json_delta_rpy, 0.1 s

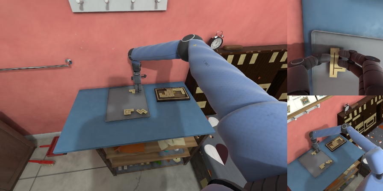R 978 -149 19, 0 1 -100, -100 2 0, 17, tips 0 -22 159, 15 17 160, -15 17 160. Base. Camera 140 -22 732, 71 -16 -68, -22 -98 0

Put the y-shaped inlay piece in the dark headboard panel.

{"arm": {"grip": 0.02}}
